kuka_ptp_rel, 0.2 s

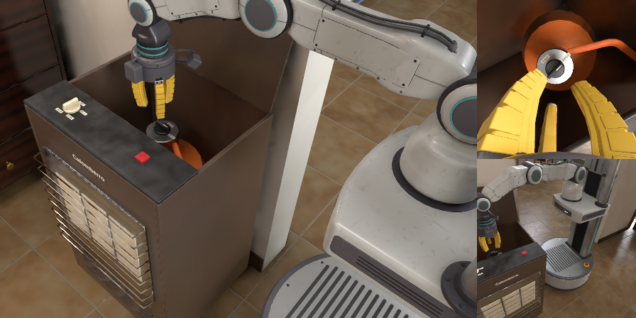R joints -9 79 38 63 -51, 645 89 713, 0 0 -100, -86 51 0, 42. Torso joints 414. Camera 32 627 1376, 40 -58 -71, -77 -63 8

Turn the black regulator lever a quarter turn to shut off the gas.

PTP_REL {A1 0.19, A2 2.46, A3 -0.41, A4 -2.06, A5 -0.19}
GRIP(40.8)
